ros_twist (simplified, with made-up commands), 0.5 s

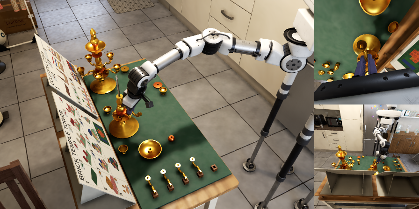R 943 133 160, 23 -12 -97, 47 88 0, 9. Base. Camera 810 992 1058, 1 -71 -71, -100 -1 -1

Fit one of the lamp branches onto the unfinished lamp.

twist: {linear: {x: -0.002, y: -0.002, z: -0.040}, angular: {x: 0.00, y: -0.02, z: -0.02}}
gripper: {position: 0.000}
cmd_vel: {linear: {x: 0.000, y: 0.000}, angular: {z: 0.000}}
